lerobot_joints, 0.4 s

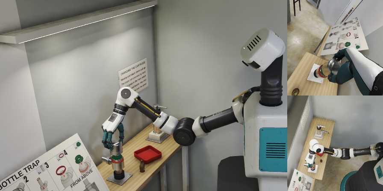R joints 56 10 73 41 -106 -48, 620 -216 986, 0 0 -100, 49 87 0, 51, tips 15 14 125, 24 80 125, 6 80 125, -10 43 55, -22 42 51. Torso joints 333. Base. Camera 154 1021 1743, 23 -90 -38, -97 -22 -7
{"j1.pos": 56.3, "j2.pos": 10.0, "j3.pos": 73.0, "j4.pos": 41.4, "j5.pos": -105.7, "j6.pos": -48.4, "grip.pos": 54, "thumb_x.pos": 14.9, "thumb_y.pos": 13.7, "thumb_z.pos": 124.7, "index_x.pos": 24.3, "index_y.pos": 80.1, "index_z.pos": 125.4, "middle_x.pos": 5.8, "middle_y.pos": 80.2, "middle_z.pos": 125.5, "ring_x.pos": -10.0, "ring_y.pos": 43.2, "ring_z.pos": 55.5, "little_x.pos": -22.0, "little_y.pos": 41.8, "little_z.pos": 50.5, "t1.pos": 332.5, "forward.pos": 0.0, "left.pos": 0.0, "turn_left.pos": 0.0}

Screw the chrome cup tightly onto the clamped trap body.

{"j1.pos": 55.3, "j2.pos": 10.1, "j3.pos": 72.8, "j4.pos": 41.4, "j5.pos": -104.7, "j6.pos": -49.2, "grip.pos": 38, "thumb_x.pos": 16.0, "thumb_y.pos": 26.8, "thumb_z.pos": 122.5, "index_x.pos": 23.6, "index_y.pos": 73.6, "index_z.pos": 124.7, "middle_x.pos": 5.8, "middle_y.pos": 73.3, "middle_z.pos": 124.3, "ring_x.pos": -10.1, "ring_y.pos": 43.5, "ring_z.pos": 55.4, "little_x.pos": -21.7, "little_y.pos": 41.9, "little_z.pos": 50.4, "t1.pos": 332.5, "forward.pos": -0.1, "left.pos": -0.1, "turn_left.pos": 0.0}
